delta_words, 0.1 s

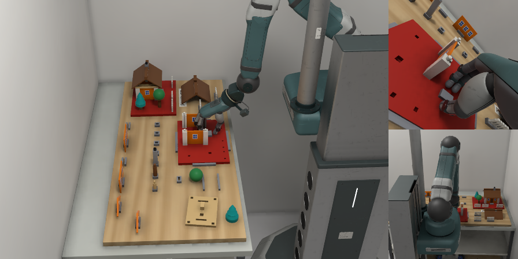R 47 1074 1451, -5 100 7, -100 -5 3, 26, tips 14 27 125, 24 68 126, 7 68 126. Base. Camera 1118, 0 59 81, 100 1 0

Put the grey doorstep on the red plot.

R down 1 open 4t501496499i500501500m500499500 B500500500
